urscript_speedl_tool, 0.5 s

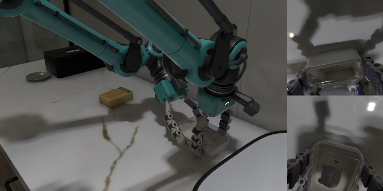R 159 406 607, -2 98 20, -77 11 -62, 88. L 123 409 647, 40 72 -57, 77 7 64, 86. Camera 432, -1 41 91, 100 3 0

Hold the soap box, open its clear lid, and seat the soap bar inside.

speedl(in_tool([0.004, 0.011, -0.002, 0.00, -0.01, 0.00]), a=5) # right
rq_move(78) # right
speedl(in_tool([-0.002, 0.013, -0.008, 0.09, 0.00, -0.08]), a=5) # left
rq_move(86) # left
